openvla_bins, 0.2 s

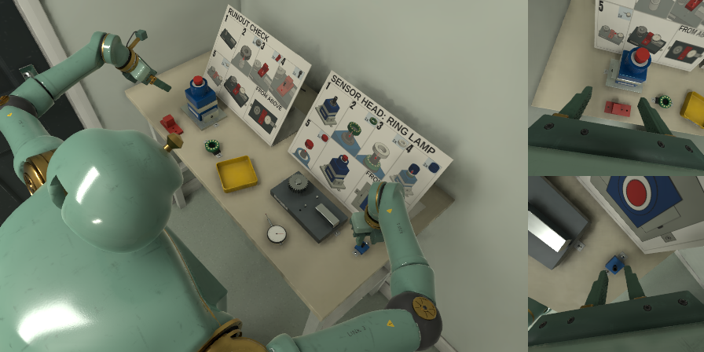R 276 172 1016, 0 58 81, 99 -9 6, 30. L -331 -304 1196, 44 19 88, 63 63 -46, 82. Base. Camera 1827, 0 -58 -81

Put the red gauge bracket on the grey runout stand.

128 128 128 128 128 128 69 128 121 147 128 128 128 189 128 128 128
